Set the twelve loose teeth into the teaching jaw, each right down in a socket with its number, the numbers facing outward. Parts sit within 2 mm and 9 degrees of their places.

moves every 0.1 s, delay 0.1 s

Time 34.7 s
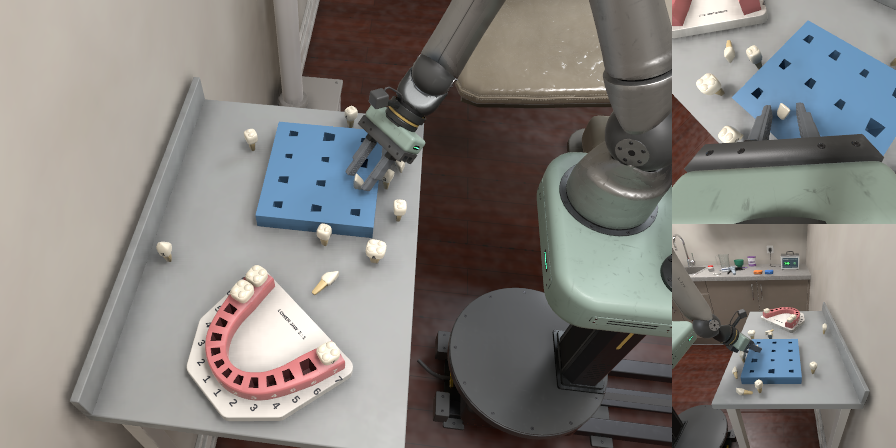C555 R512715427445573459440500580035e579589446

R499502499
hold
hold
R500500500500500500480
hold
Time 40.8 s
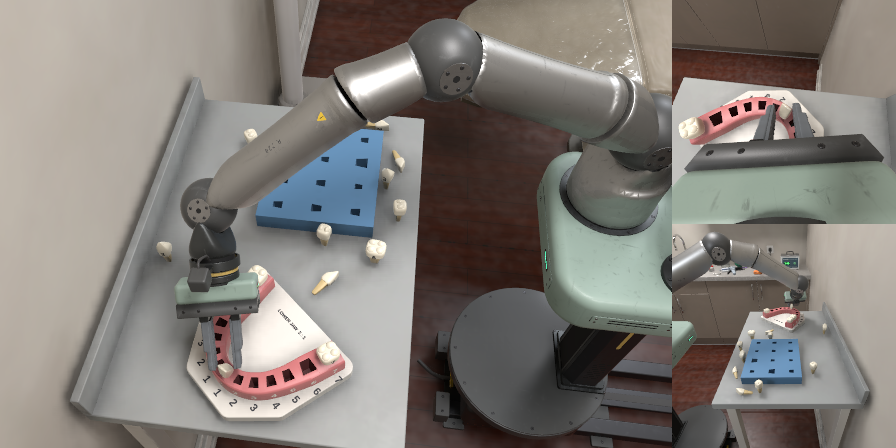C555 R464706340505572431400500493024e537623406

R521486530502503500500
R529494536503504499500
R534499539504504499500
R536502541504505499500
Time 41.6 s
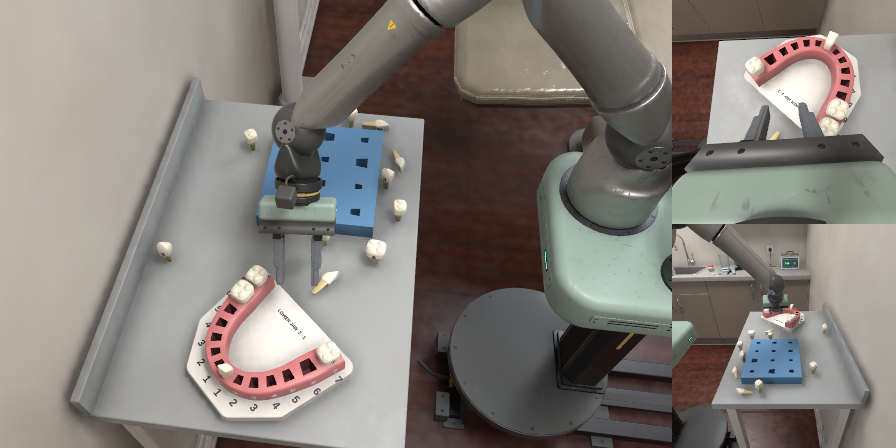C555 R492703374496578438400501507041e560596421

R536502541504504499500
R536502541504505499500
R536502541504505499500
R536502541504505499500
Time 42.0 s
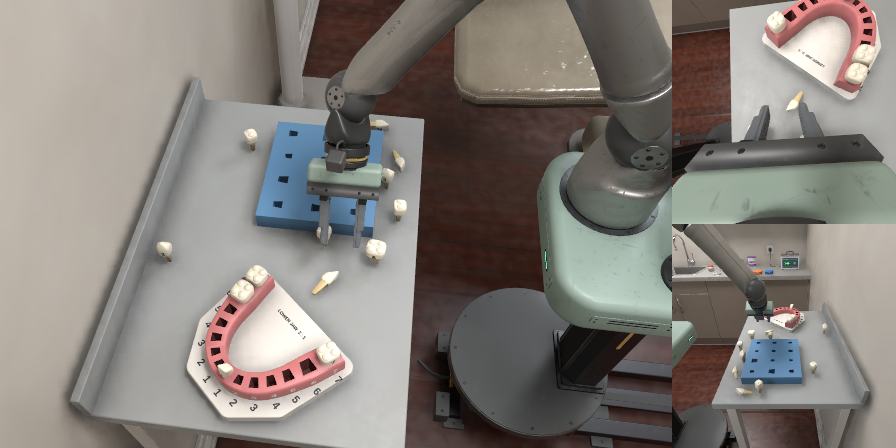C555 R510704394492582444401501516041e572587426

R536502541504505500500
R536502541504505500500
R534502539503505499500
R531503534503505499500
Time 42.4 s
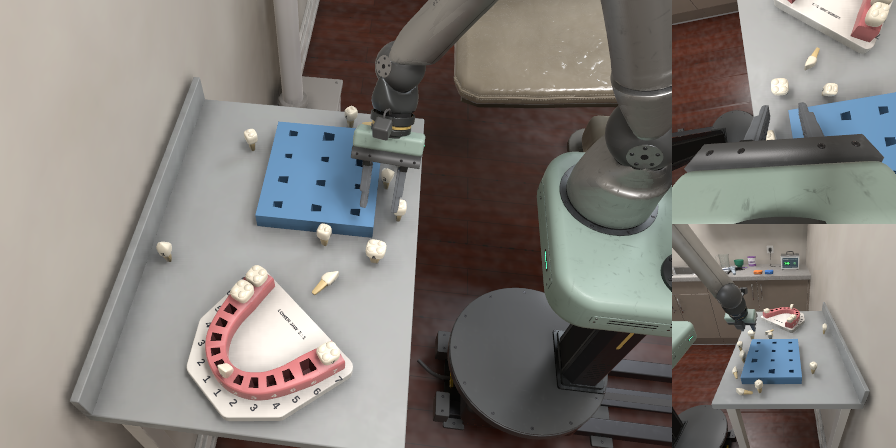C555 R525705410488585448403500523041e584582429

R523505525503503500500
R515506516502502500500
R507506507
R502505501
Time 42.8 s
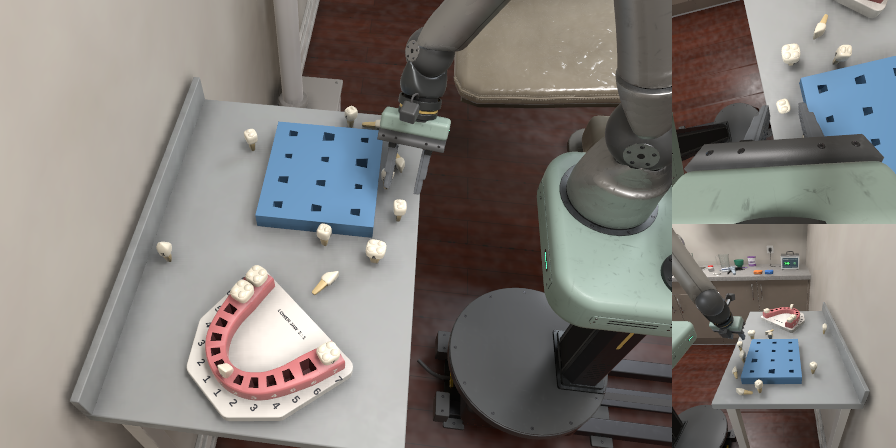C555 R532707418486586451404499527041e587581430

hold
R499501500
hold
hold
R500503499
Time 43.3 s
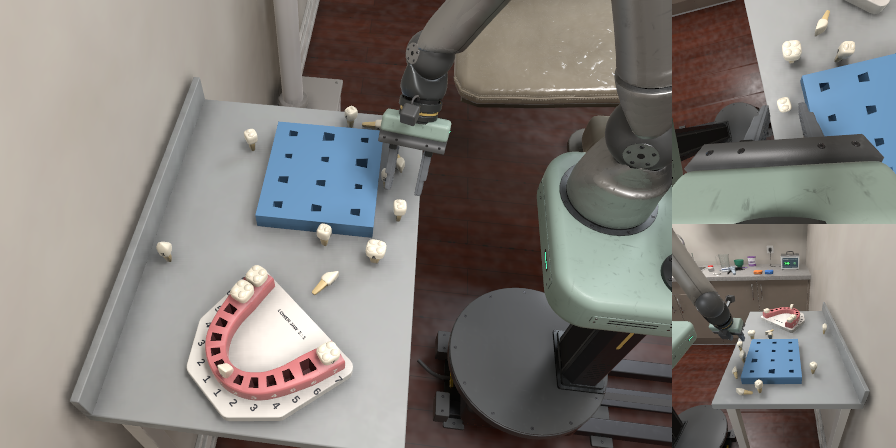C555 R532708418486586451404500527041e586581431

R499507497500501500500
R498512495500502500500
R498515494
R498515494500501500500
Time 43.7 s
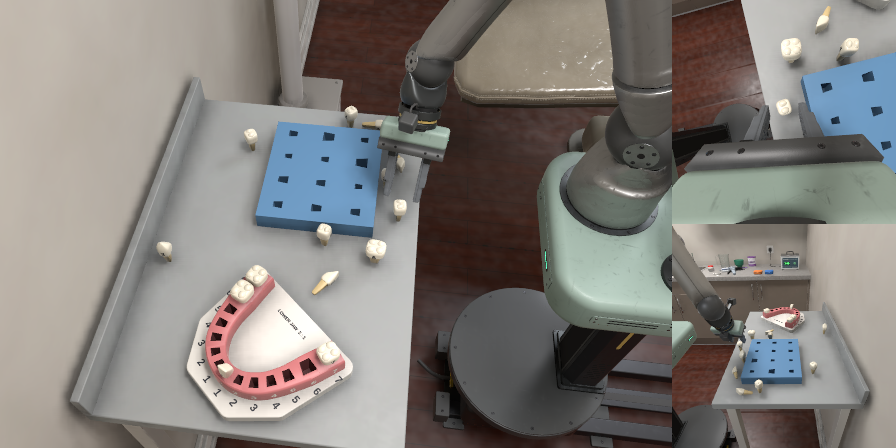C555 R531713416485586451404500528041e582583432

R499513494e491507508
R499509496
R499506498
hold
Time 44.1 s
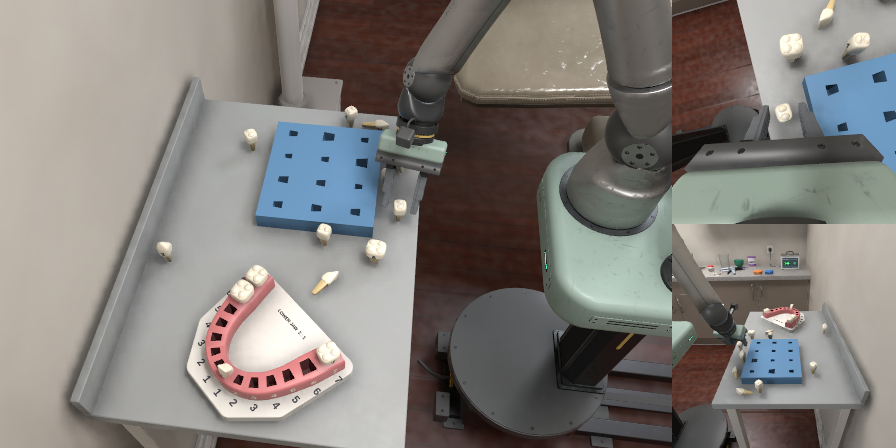C555 R531717414485586451404500529041e579585435

hold
R500500500500500500480
hold
hold
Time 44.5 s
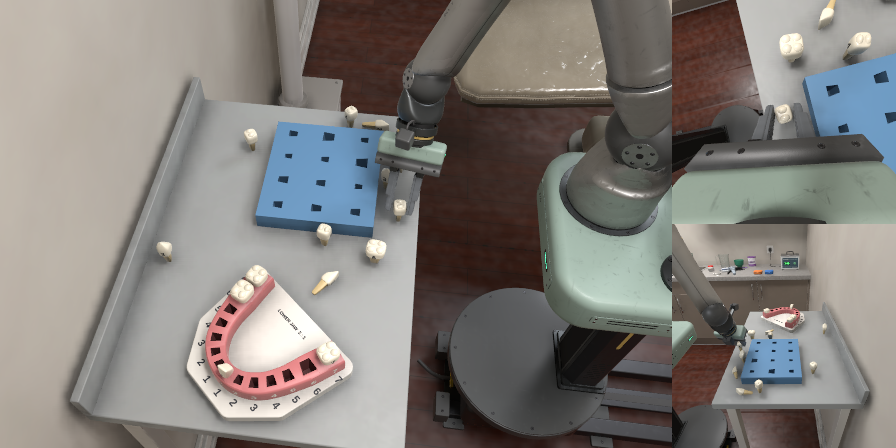C555 R531717414485586451404500529024e579586435

hold
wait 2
R500492500
R500483500
R500474498501501500500
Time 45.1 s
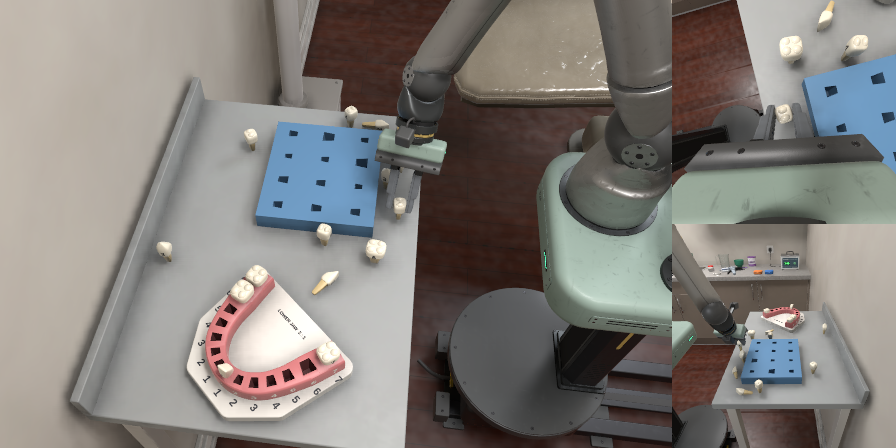C555 R531712414485586452404500529024e582584433

R498471496501504500500
R493475490503509502500
R488483483504514503500
R484491475505519504500
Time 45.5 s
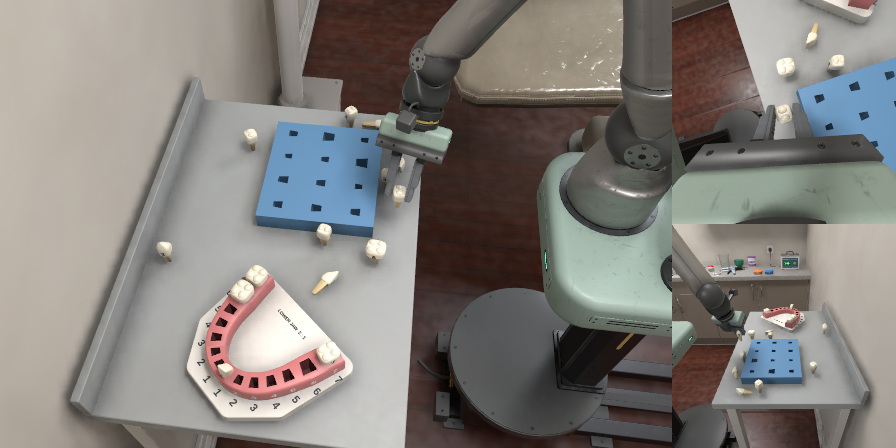C555 R528703409477588458409496541024e593578425

R481496471506523504500
R480499469505524505500
R480499470504524505500
R481498470503524505500
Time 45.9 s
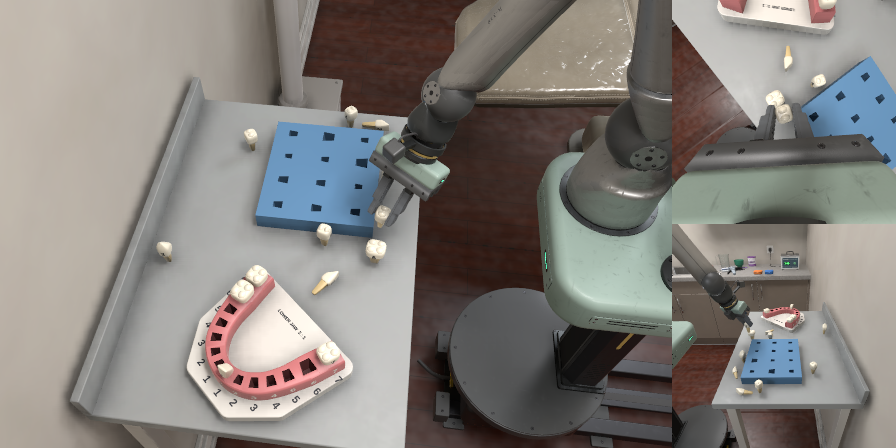C555 R519702396459588477430486570024e595577417

R480497469502525505500
R480498470502526505500
R480498469502526505500e481507479
R481498470501527505500e478509477
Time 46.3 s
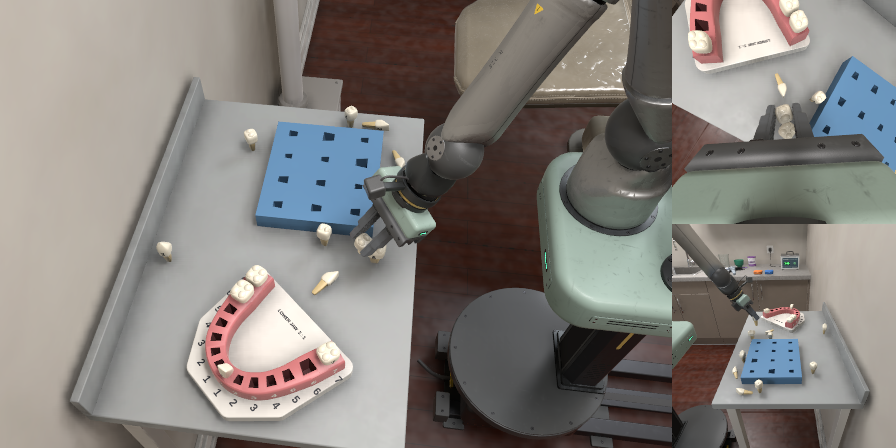C555 R510702382447585498464480591024e589579409

R481498470500529506500
R481498470499530506500
R481498470498532506497
R482498470498534506500
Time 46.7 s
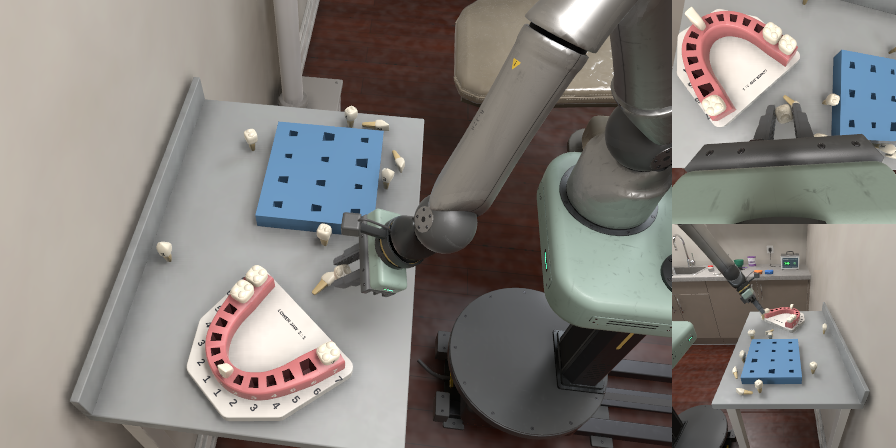C555 R502701369445580523511480597024e576586398

R482499469497535507500
R482499470496536507500
R482498471494538506500
R482498470493539505500
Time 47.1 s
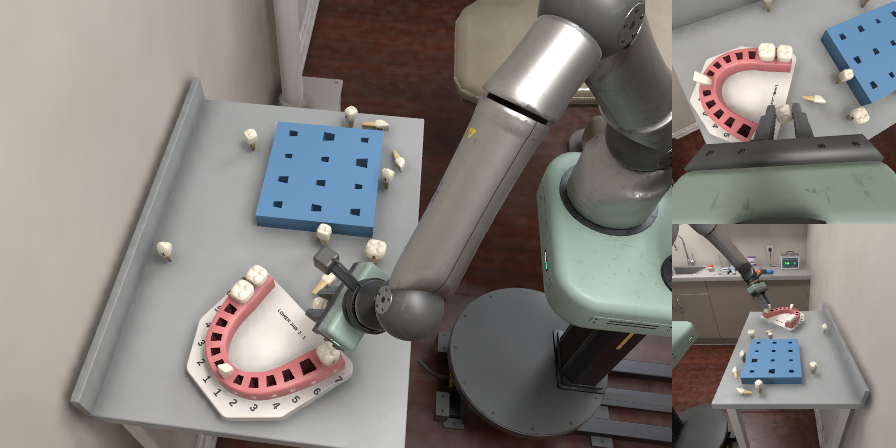C555 R494700355458578546564490576024e564599384

R482499469492539504500
R483500470491537503500
R485501474491534502500
R488502480493525501500
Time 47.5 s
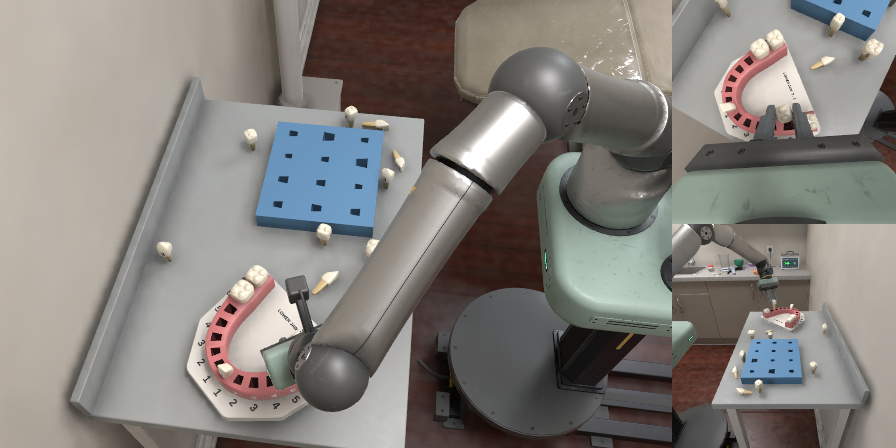C555 R487700342484584553596500529024e553616372

R492505486496516501500
R496505493498509501500
R498504498499503500500
R499502500
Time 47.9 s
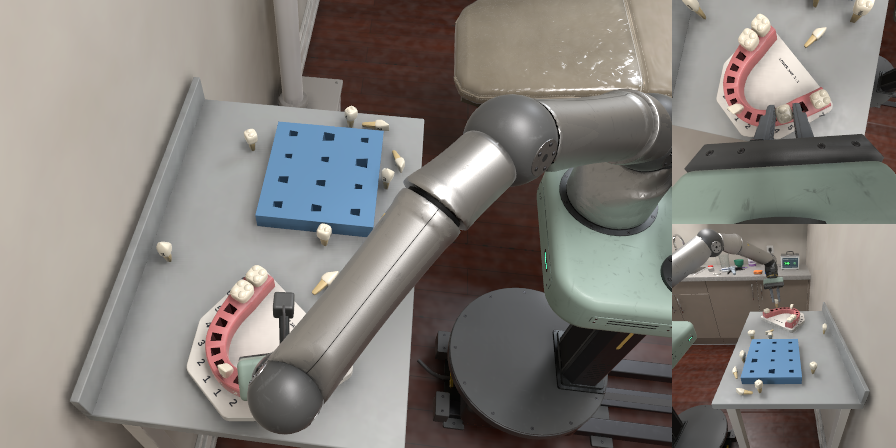C555 R484702338492586551599501513024e550624369

hold
hold
hold
R500503500
R500506500
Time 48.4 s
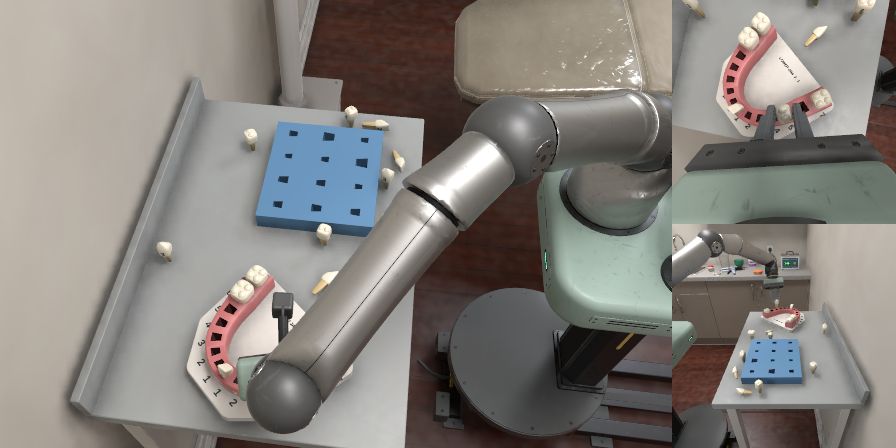C555 R484703338492586551599501514024e550624369

R500511501
R500514501
R500515500
R500514500
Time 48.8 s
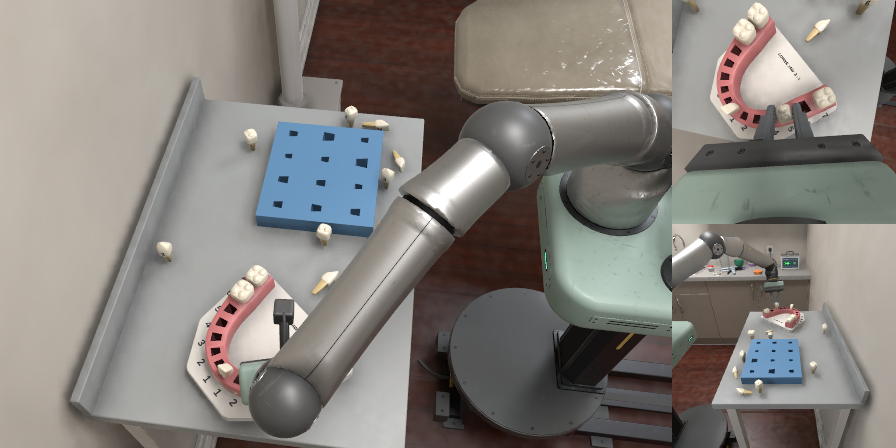C555 R484709339492586551599501514024e549626369

R500511500
R500506500500501500500
R499502500
R499501500500500500497
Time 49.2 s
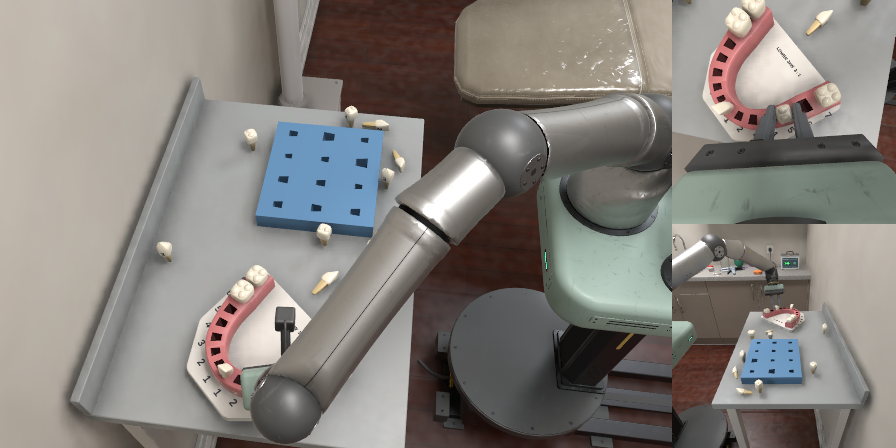C555 R485712339493586551599501513024e548628368

hold
R499500500500500501497
hold
hold
R499500500500500500507
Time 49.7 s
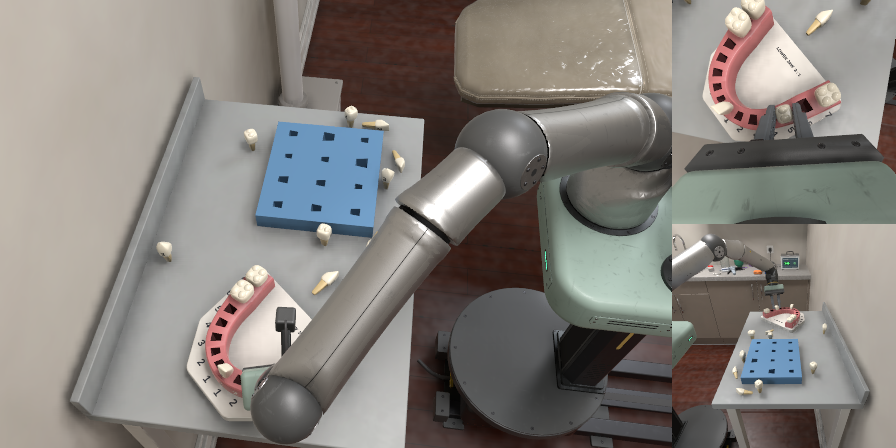C555 R485712338492586551599501513024e548628368

hold
hold
hold
hold
hold
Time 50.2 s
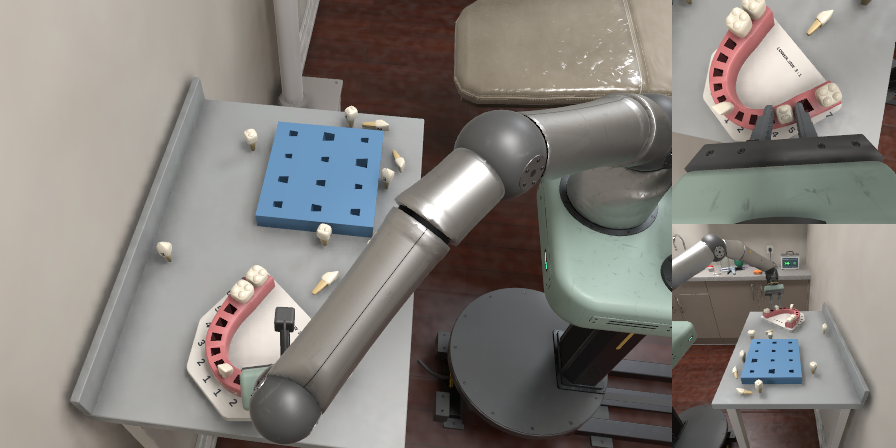C555 R484712339492586551599501513031e548628368

R501494497
R503487494500499500500
R508482498500496500500
R513482507500492500519
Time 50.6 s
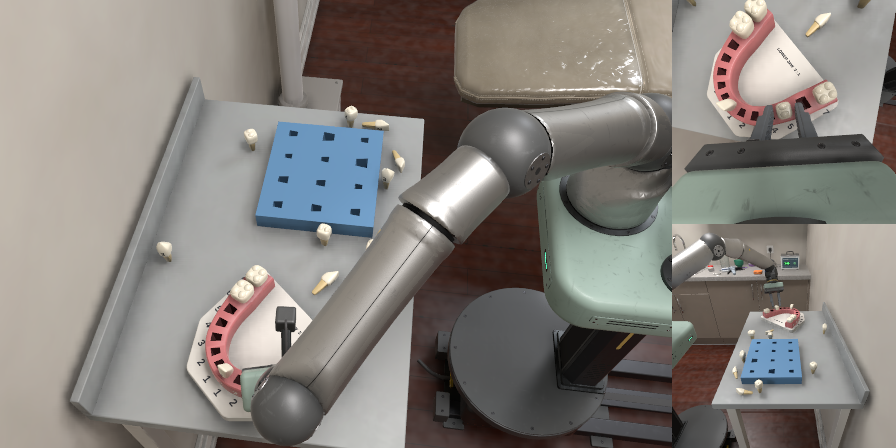C555 R486707337491586551599501516031e550625368

R520486522499487500500
R525491535499482500500
R528494542500480501500
R530496544501480501500
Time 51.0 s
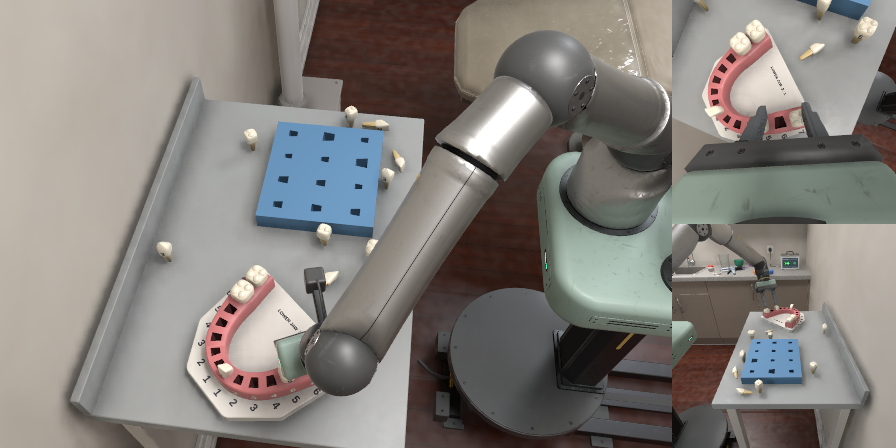C555 R496702351477586546591503540050e560603381

R531497545501480500500e531461534
R531497546502479500500e533465533
R530497545503479501500
R530497544504480502500
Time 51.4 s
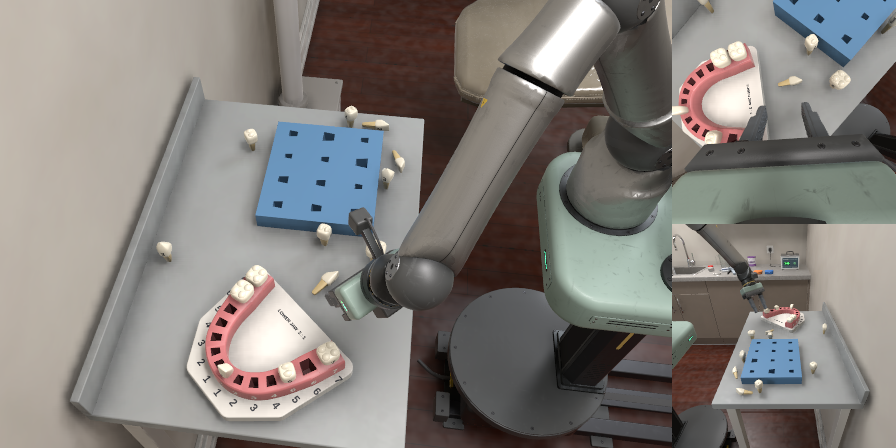C555 R510701371462584538574503568050e576587394

R529499544504481502500
R527501541504483502500
R522507532504486502500
R515513522503490501500
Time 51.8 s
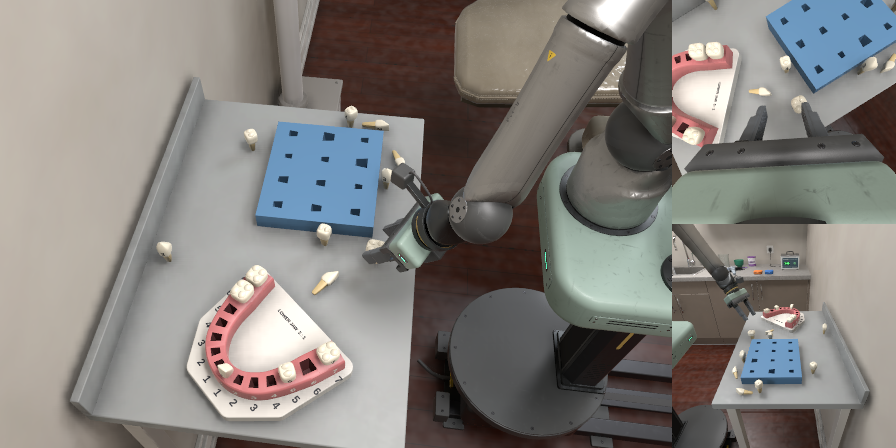C555 R522702389448580531551500586050e590579402

R506516513502495500500
R500515506
R498511503
R498506502
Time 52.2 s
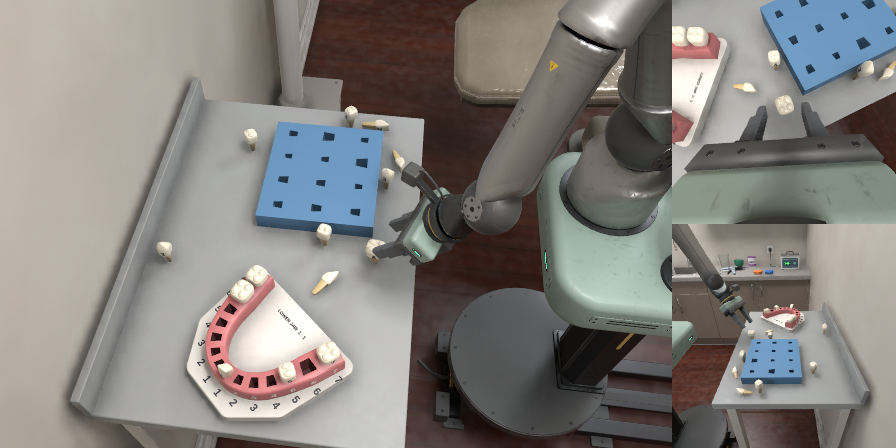C555 R523708392448580530549499587050e586581401

hold
hold
hold
R498503500
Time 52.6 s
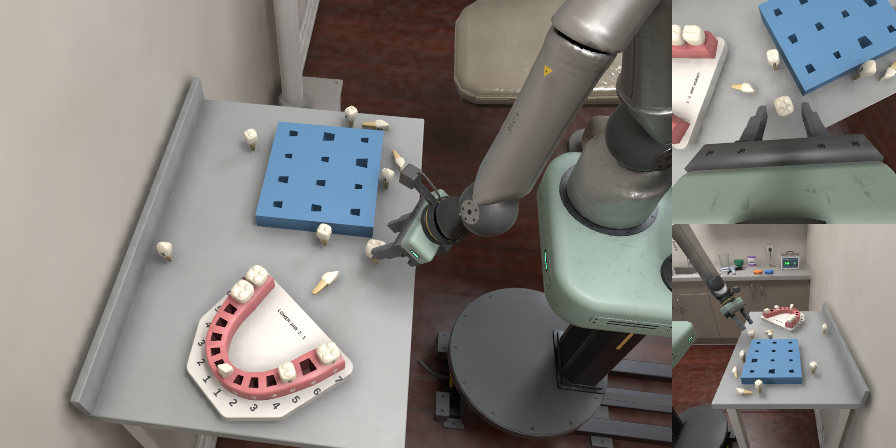C555 R522708392448580530549499587050e585581401

R497506501
R495511503500499501500
R494514503
R494514503
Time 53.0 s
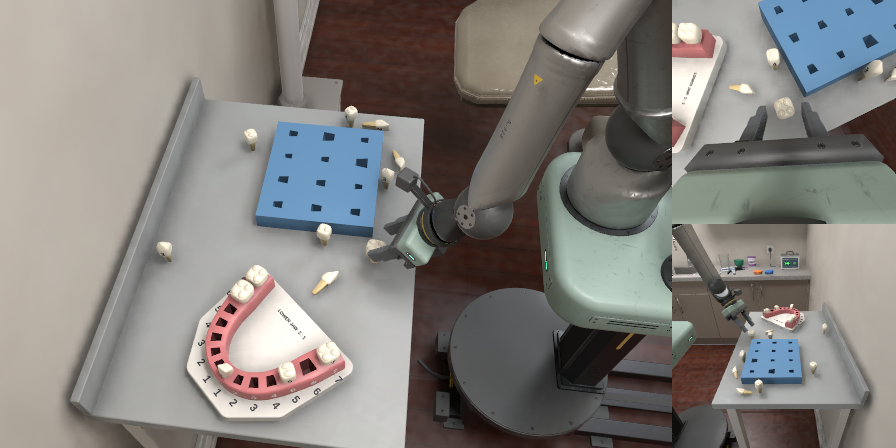C555 R520714393447579530548500587050e580584400

R495512503
R496509503
R497506501
hold
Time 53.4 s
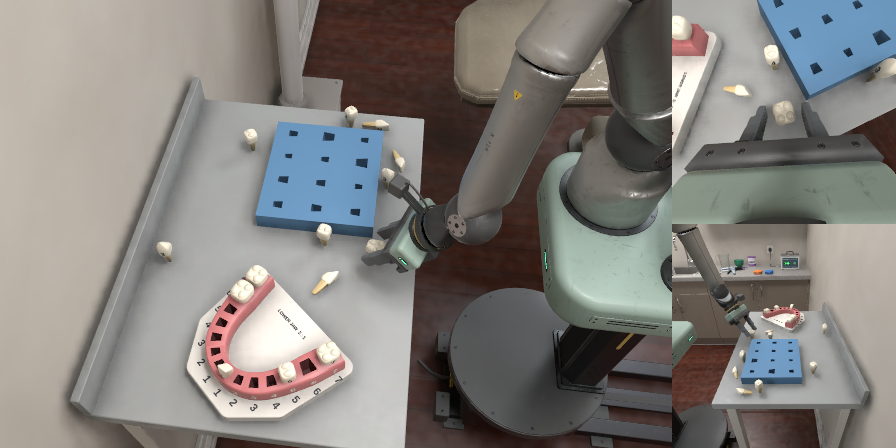C555 R518717394447579530549500587050e575587399

hold
R500499500500500500479
hold
R500500500
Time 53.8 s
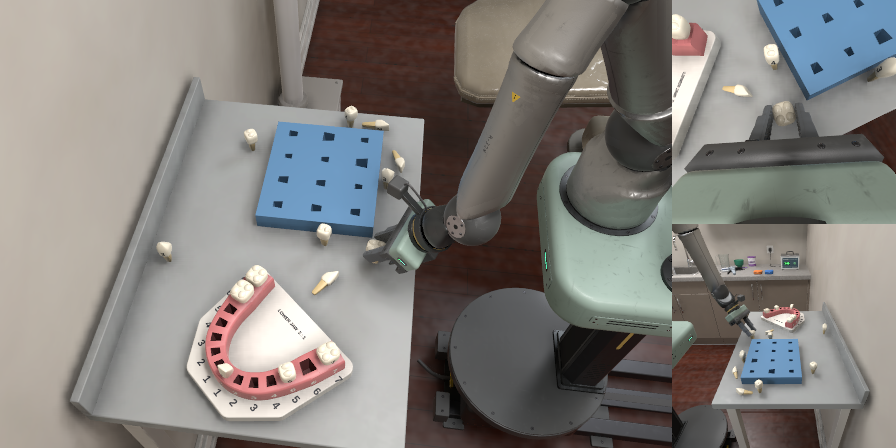C555 R518717394447579530549500587030e575587399

hold
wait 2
R500494499500500500497
R499486498500499499500
R495480491500496499500
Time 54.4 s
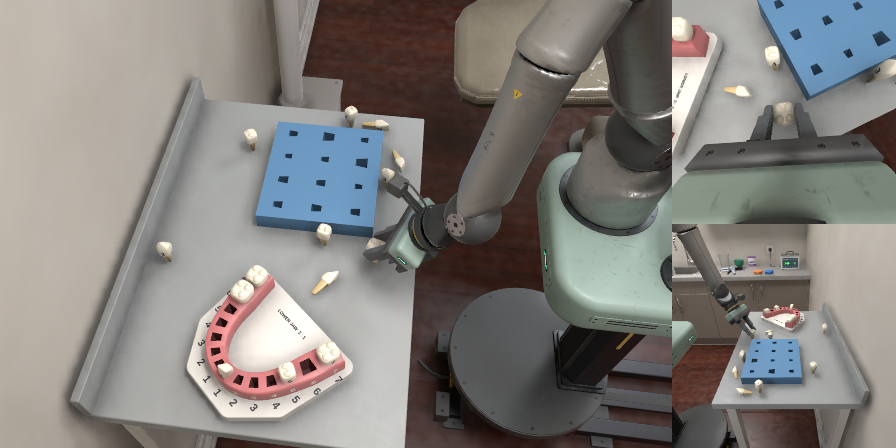C555 R518714394447580529548499588030e578585400

R491477483499492499497
R486480472499488498500
R481483464500484497500
R478486458500481497500
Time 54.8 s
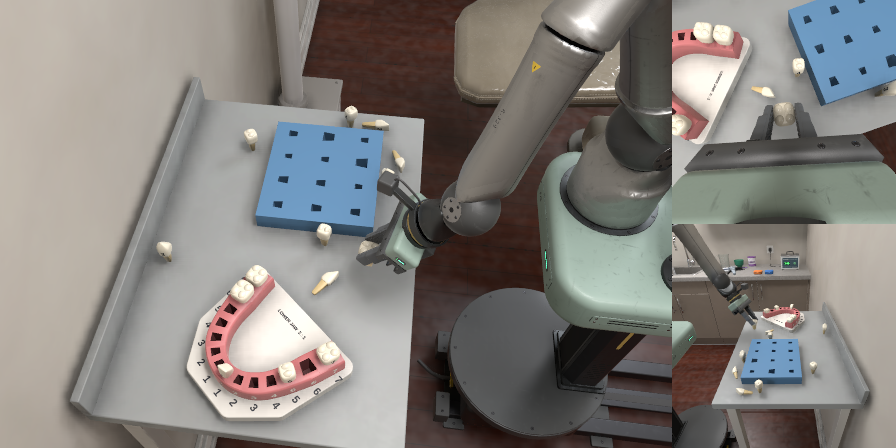C555 R512705382445581519531499595030e584582401

R478487457499480498500
R477488456499480498500
R477487456499480499500
R477487456499480500500
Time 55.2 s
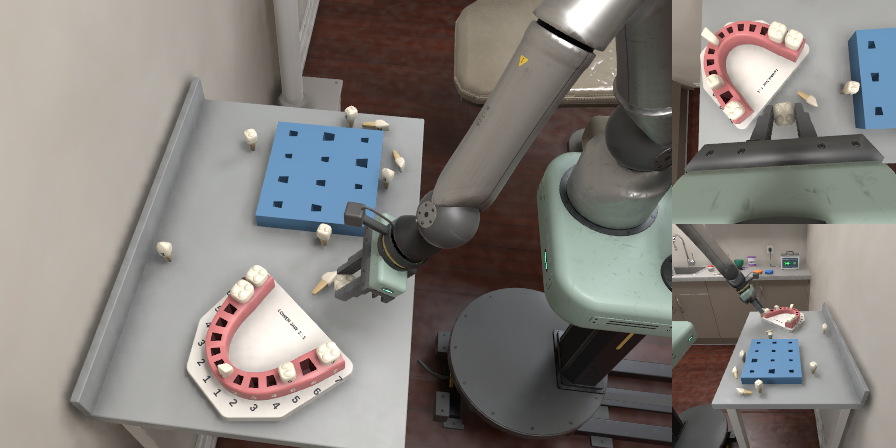C555 R502700362444583501502499600030e581583401

R478488457499480501500
R479491460499481502500
R482495465499483502500
R487503473499488502500
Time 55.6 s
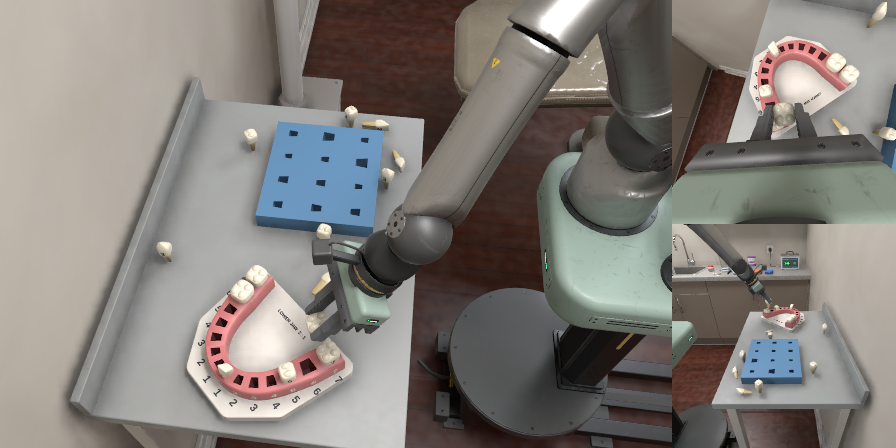C555 R493696345445582485473500596030e574587400

R491509482499492501500
R496512491
R498512497
R500509499500499501500
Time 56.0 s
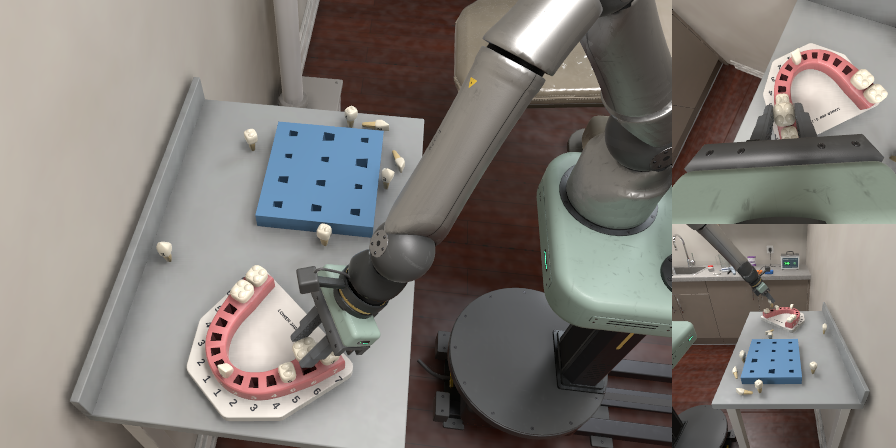C555 R490701340446582480466501594030e569591397

R500506500
R500503501500500500500
hold
hold
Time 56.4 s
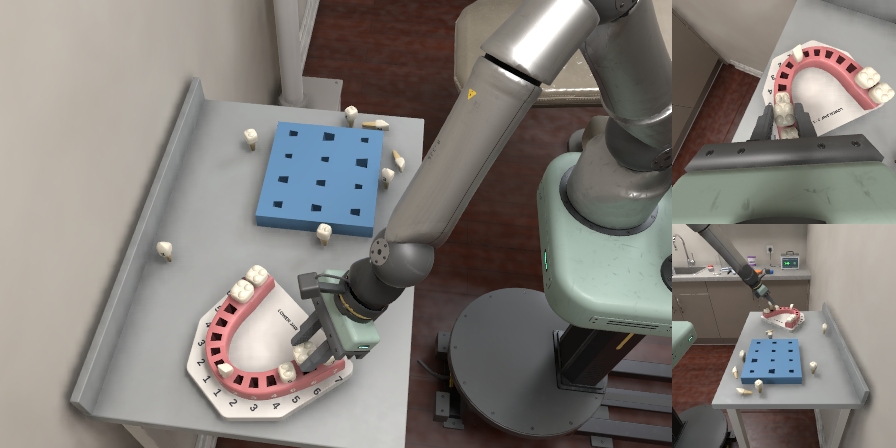C555 R490702340445581480466500594030e569591396

hold
R500501500
R500503500500499500500
R500506500
R500508501500499500500
R501507500
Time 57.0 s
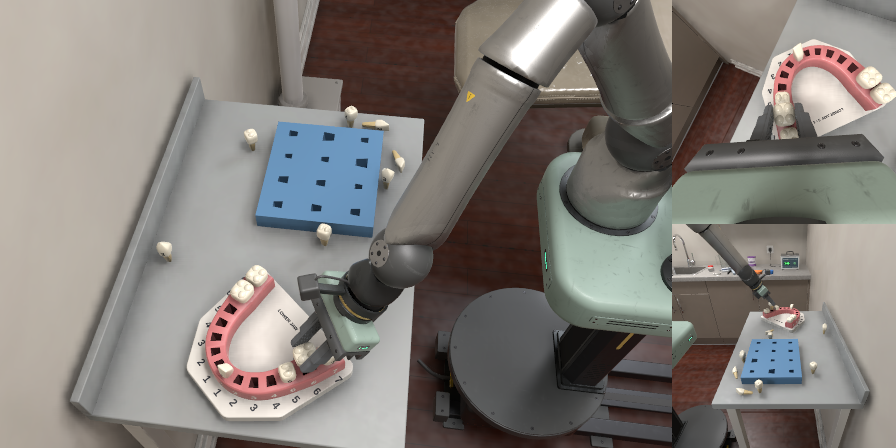C555 R490704340446581479465500594030e568592395

R501505500
hold
hold
hold
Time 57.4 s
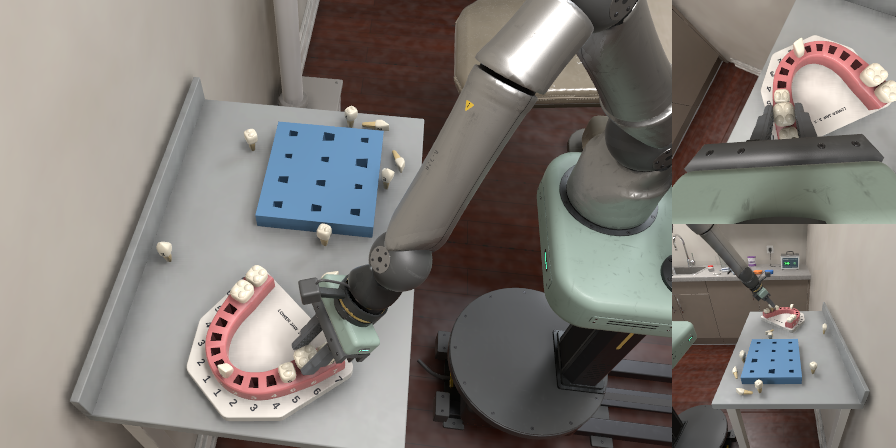C555 R490706340446581479464500593030e567592395

R500503500
R500507500
R500510500
R500511500
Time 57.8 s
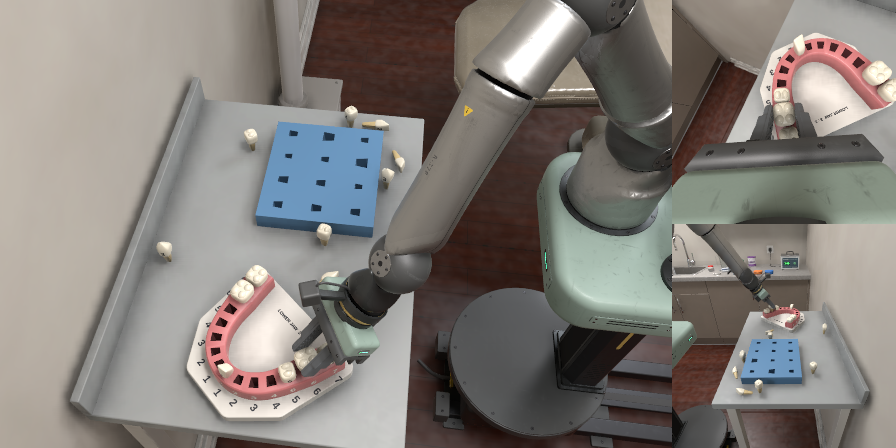C555 R490709340446581479464500593030e566594394

R500509500
R500506500
hold
hold
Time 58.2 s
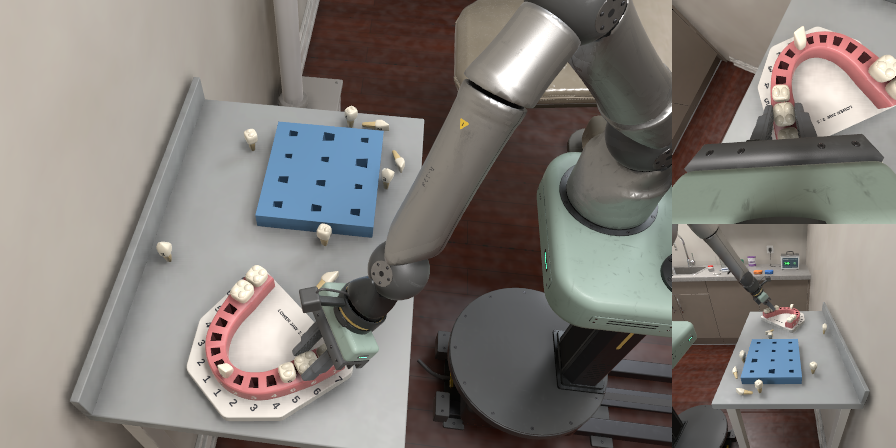C555 R490712340446581479464500593030e564595393

R500500500
hold
R500500500500500500506
hold
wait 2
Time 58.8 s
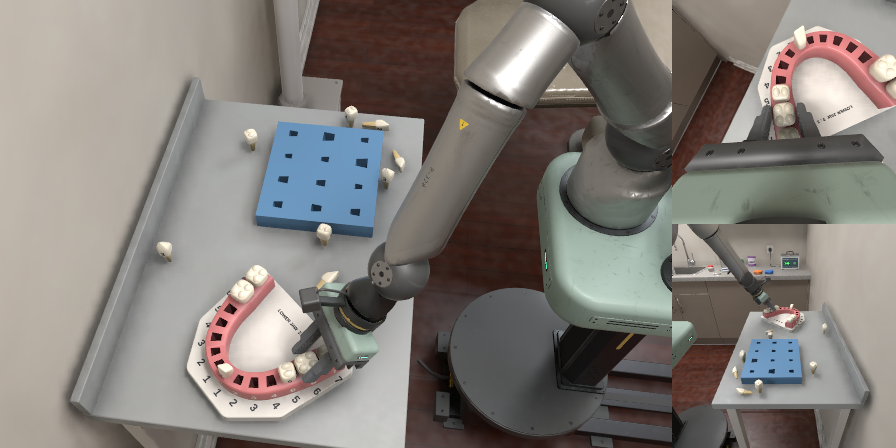C555 R490712340446581479464500593036e564595393

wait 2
R501492501
R503484501
R506476503500501499500
R507471507501502499492
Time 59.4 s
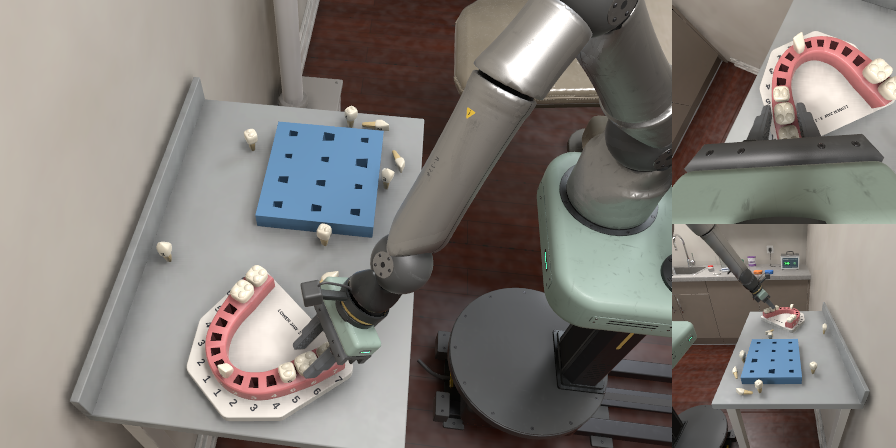C555 R492705340446582479465501594036e569591395

R510475516501506498500
R514485526501512497500
R517496537501518496500
R520502546502522495500
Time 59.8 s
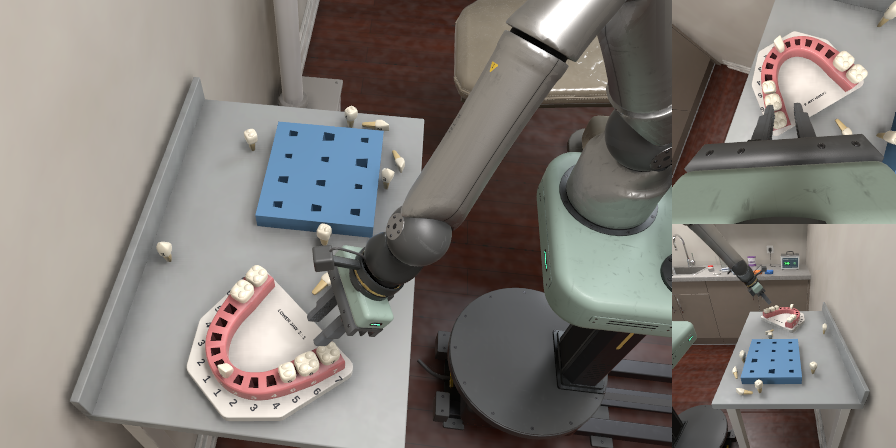C555 R499698354447585492486500599028e577585400

R520505550502523495500
R521506550502524497500
R521506551503525498500
R521506551504525499500
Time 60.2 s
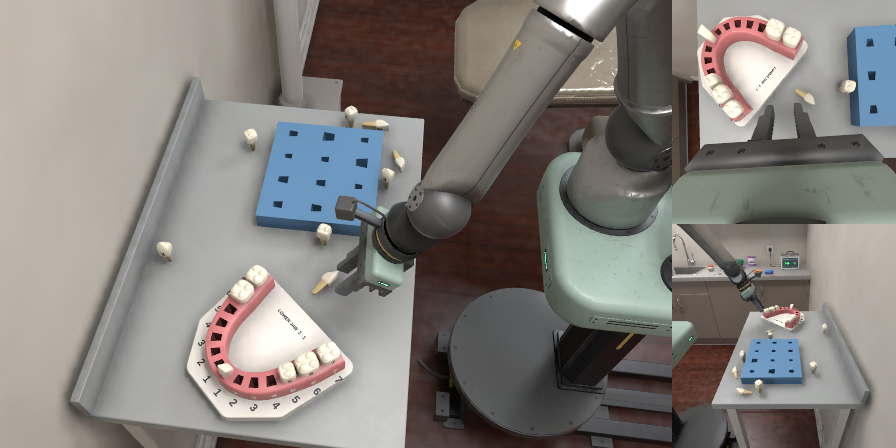C555 R507700374451587511519498598028e584581403

R521506551504525500500
R522506550504524501500
R522506550504524502500
R521505551504524503500
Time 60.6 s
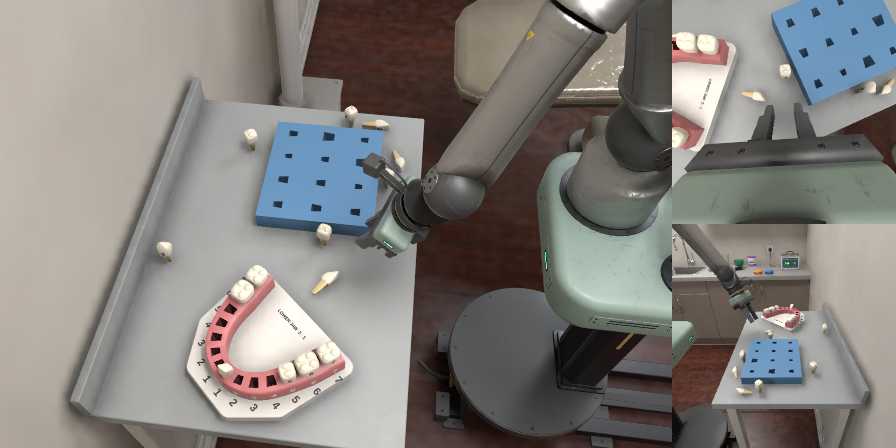C555 R518703399459584536557493582028e588580404

R521505551505524504500
R521506551506524505500
R521506550506523506500
R521505549506523507500
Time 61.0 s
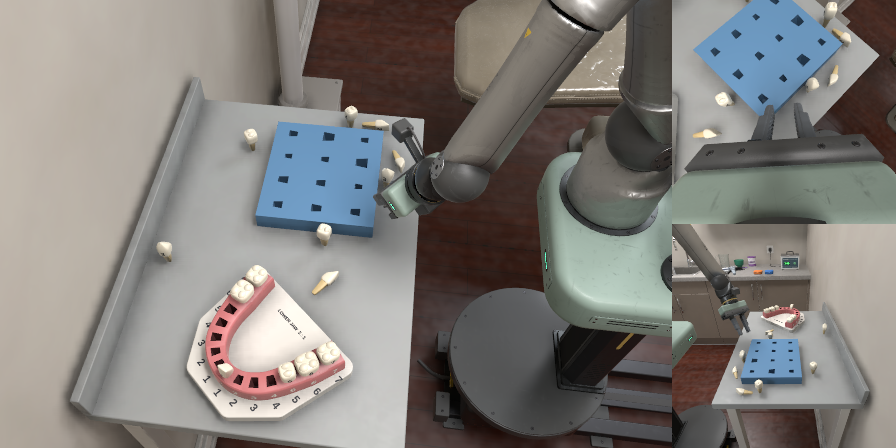C555 R528705422469577555583494555028e587580405

R521506547507522507500
R519508543507519507500
R515513535505514507500
R510517525504510505500
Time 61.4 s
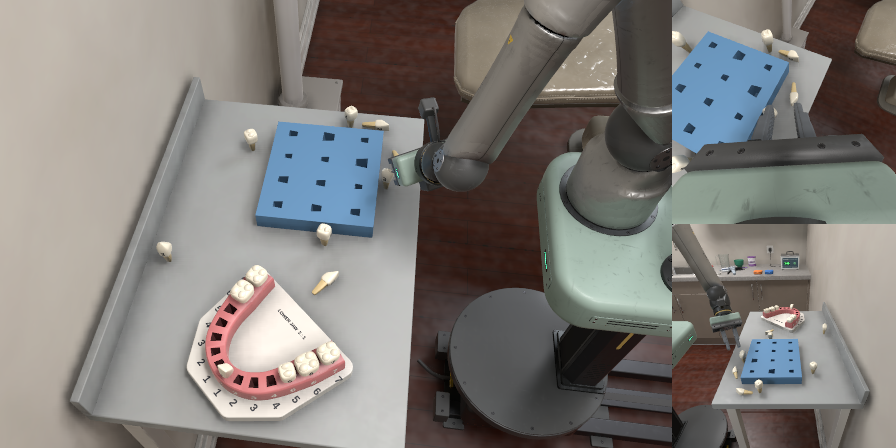C555 R535709438477570568594499533028e579583405

R505517514503506502500
R500514507501502501500
R499509504
R499505503
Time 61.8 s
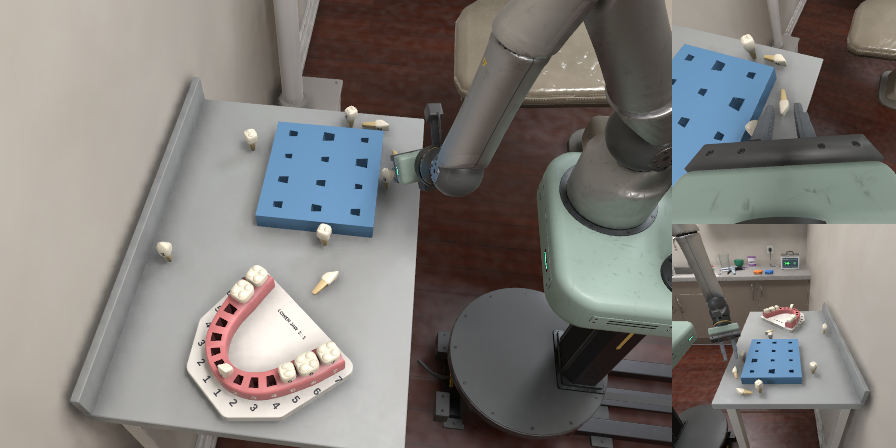C555 R536715443479568571596501528028e571588404

R500503501
hold
R500500500
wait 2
R500503501
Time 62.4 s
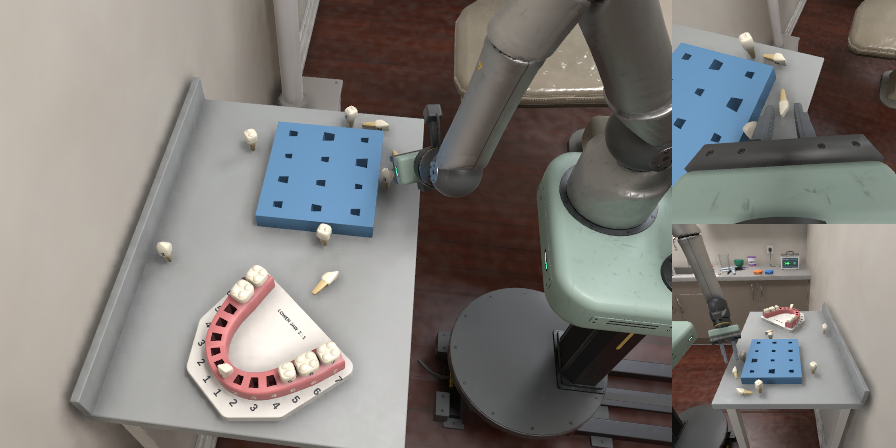C555 R536716443479568570596501528028e570588404

R499506504
R498510507501500500500
R497513508501499500500
R497513508
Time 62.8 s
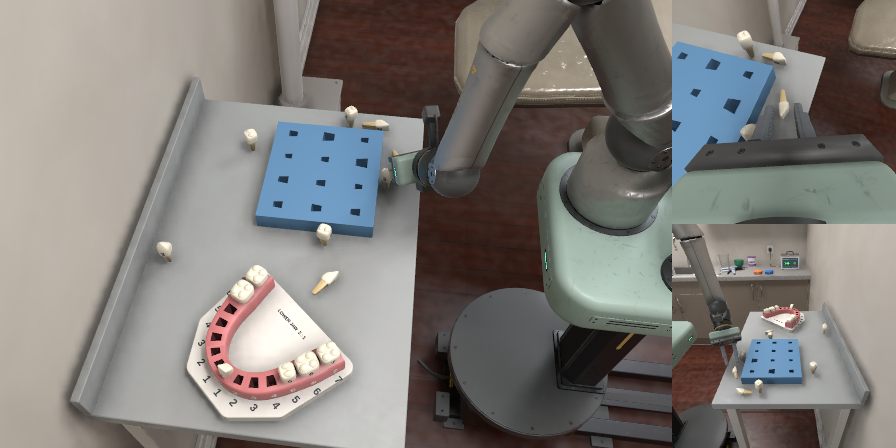C555 R535719445479567571596500528028e565592404

R498511508
R498508505
R499504503
R500502502
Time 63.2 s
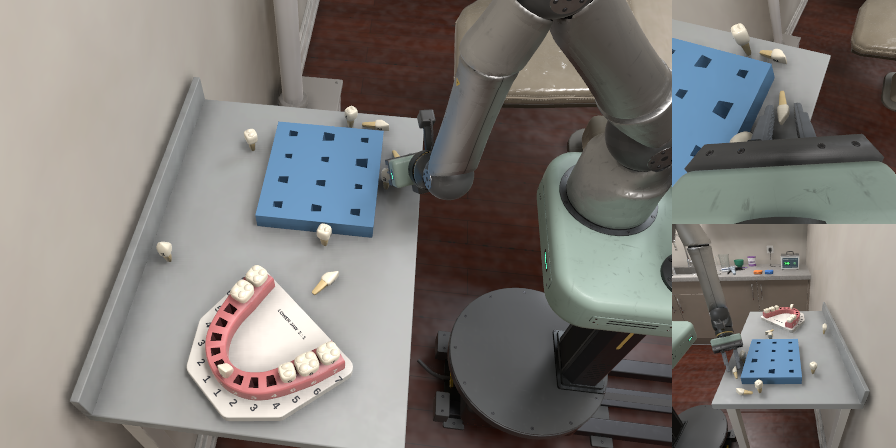C555 R534724448478567571596500529028e561595404

hold
hold
R500500500500500500486
hold
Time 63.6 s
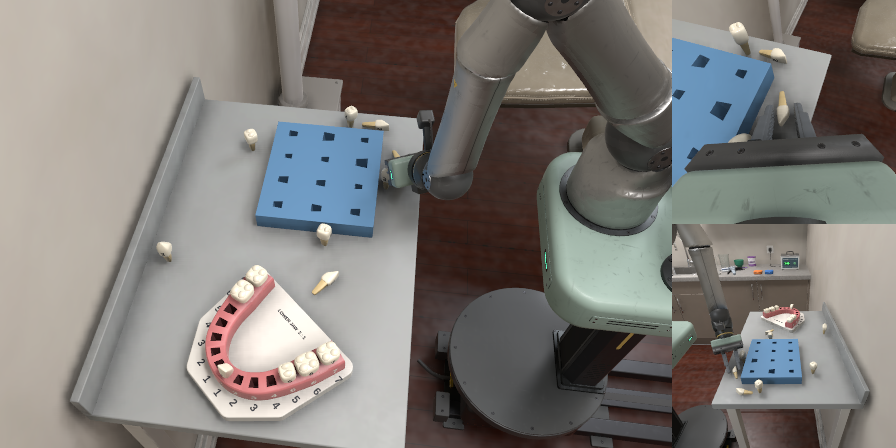C555 R534724449478567571596500529028e561595404

hold
hold
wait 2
R500491499
R500482499
